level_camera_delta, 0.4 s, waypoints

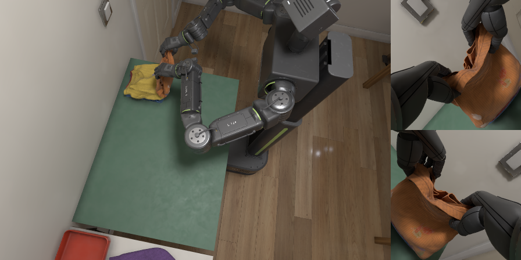R -68 944 736, -22 97 -2, -97 -23 -9, 4, tips 14 37 102, 18 54 105, 3 53 105, -11 52 101, -23 50 92. L -80 945 628, -21 97 9, 89 23 -40, 5, tips 15 -42 101, 17 -59 105, 4 -59 104, -11 -56 101, -23 -58 92. Base. Camera 1155, 6 93 36, 100 -7 0

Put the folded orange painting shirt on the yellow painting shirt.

R429550510502500479496t501514494i499489496m500495498r500501500l500500500 L430549511491500480495t500489494i500510497m499502499r500501500l500500500 B500500500
